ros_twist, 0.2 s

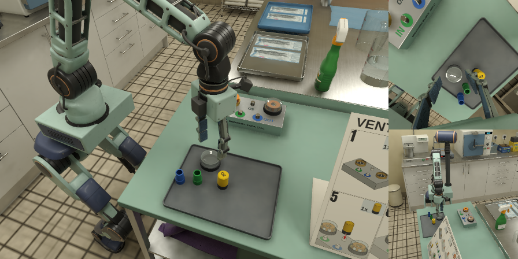R 510 -16 943, 0 0 -100, 88 -48 0, 70. Base. Camera 691 -461 1452, -34 64 -69, 90 44 -3

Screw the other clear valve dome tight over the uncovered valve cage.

twist: {linear: {x: -0.007, y: -0.019, z: -0.023}, angular: {x: 0.01, y: 0.00, z: 0.40}}
gripper: {position: 0.070}
cmd_vel: {linear: {x: 0.000, y: 0.000}, angular: {z: 0.00}}
